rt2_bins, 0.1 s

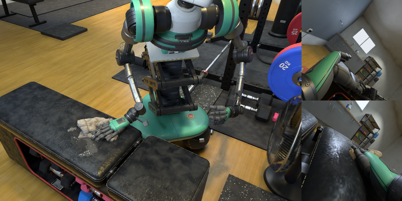R 339 -406 408, 16 -43 -89, 30 -84 46, 29, tips 56 104 74, 27 144 97, 5 153 102, -18 146 95, -40 123 85. L 388 77 568, -21 -96 17, -94 16 -29, 96, tips 15 12 123, 21 -106 124, 4 -106 125, -13 -107 122, -28 -104 102. Camera 1169 -402 1268, -78 19 -59, 23 97 1

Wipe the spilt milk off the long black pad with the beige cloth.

0 135 120 128 128 128 128 178 128 128 128 128 128 128 128 129 127 128 128 128 128 128 128 128 128 128 128 128 128 0 128 128 128 128 128 128 128 128 128 128 128 128 128 128 128
